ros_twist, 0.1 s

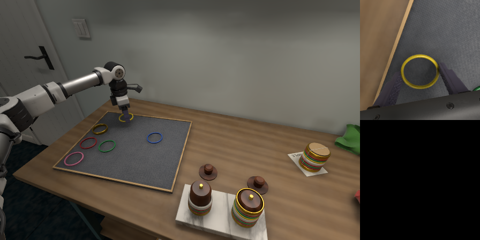R 843 156 46, 1 0 -100, -70 -71 -1, 68. Base. Camera 285 -335 538, 75 29 -60, 34 -94 -2

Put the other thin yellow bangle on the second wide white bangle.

twist: {linear: {x: -0.131, y: -0.197, z: 0.075}, angular: {x: 0.00, y: 0.00, z: 0.00}}
gripper: {position: 0.060}
cmd_vel: {linear: {x: 0.000, y: 0.000}, angular: {z: 0.00}}
